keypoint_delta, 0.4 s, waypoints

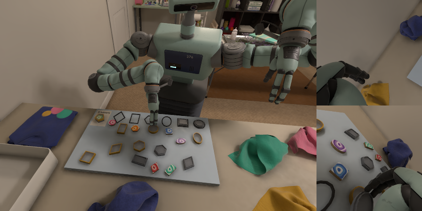R -5 501 487, 0 100 0, -2 0 -100, 48, tips 13 7 104, 18 68 105, 3 69 105. L 319 255 370, 0 100 0, 28 0 96, 81, tips 13 10 103, 18 -89 104, 3 -90 105. Base. Camera 560, 2 66 75, 100 -2 0

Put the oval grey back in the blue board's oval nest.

R558510520505499485498499515t500505500i500498500m500498500 L501500500500500500500500500 B500500500
